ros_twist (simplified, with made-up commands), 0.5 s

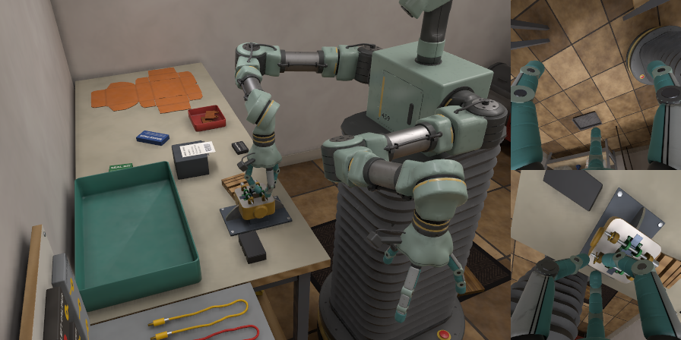R 486 -74 124, 3 6 -100, -10 -99 -6, 21, tips 0 -19 147, 16 9 146, -16 9 146. L 426 459 217, 0 0 -100, 0 -100 0, 142, tips 0 82 147, 71 -41 147, -71 -41 147. Base. Camera 942 894 903, -34 -76 -55, -90 43 -4

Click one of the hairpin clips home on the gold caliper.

right_twist: {linear: {x: -0.002, y: 0.001, z: 0.018}, angular: {x: 0.00, y: 0.00, z: 0.00}}
right_gripper: {position: 0.021}
right_thumb: {thumb_x: 0.000, thumb_y: 0.000, thumb_z: 0.000}
right_index: {index_x: 0.000, index_y: 0.000, index_z: 0.000}
right_middle: {middle_x: 0.000, middle_y: 0.000, middle_z: 0.000}
left_twist: {linear: {x: 0.000, y: 0.000, z: 0.000}, angular: {x: 0.00, y: 0.00, z: 0.00}}
left_gripper: {position: 0.142}
left_thumb: {thumb_x: 0.000, thumb_y: 0.000, thumb_z: 0.000}
left_index: {index_x: 0.000, index_y: 0.000, index_z: 0.000}
left_middle: {middle_x: 0.000, middle_y: 0.000, middle_z: 0.000}
cmd_vel: {linear: {x: 0.000, y: 0.000}, angular: {z: 0.000}}
